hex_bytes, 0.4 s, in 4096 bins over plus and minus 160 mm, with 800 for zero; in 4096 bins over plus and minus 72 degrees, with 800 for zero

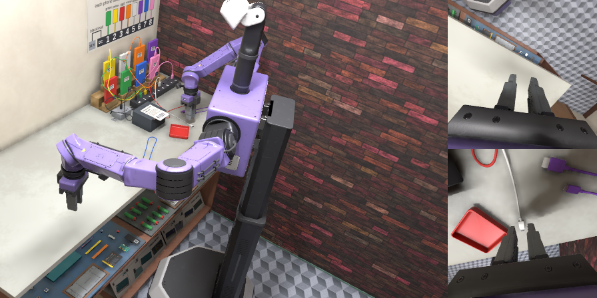R 52 1164 1789, 13 99 -10, 56 1 83, 21. L -279 1015 976, 0 100 0, -18 0 -98, 24. Base. Camera 1215, 11 59 80, 98 -18 0

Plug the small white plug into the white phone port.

8277F79307FF7FA80EC6E800800800800800800BEB800800800
